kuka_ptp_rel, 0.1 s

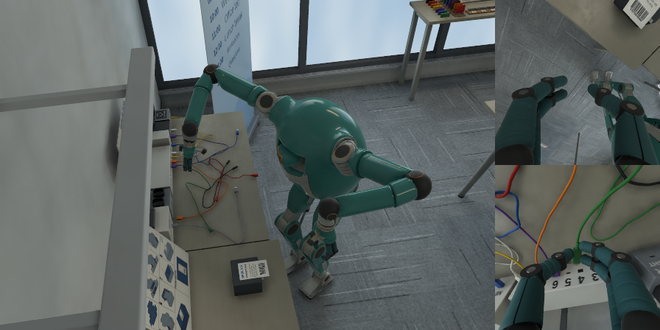R joints 77 101 -77 118 82 -61 -8, 424 -425 833, 15 -8 -99, 65 75 4, 7, tips 0 -14 145, 12 10 146, -12 10 147. L joints 84 115 -61 122 -69 82 -60, 361 405 986, 1 -5 -100, 1 -100 5, 30, tips 0 24 145, 12 -23 146, -12 -23 146. Torso joints 432. Base. Camera 1098 1029 2312, -42 -59 -69, -79 61 -5

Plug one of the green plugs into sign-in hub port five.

R: PTP_REL {A1 -1.02, A2 -0.77, A3 -0.31, A4 -4.98, A5 4.61, A6 1.06, A7 -9.34}
R: GRIP(0.0)
L: GRIP(30.0)
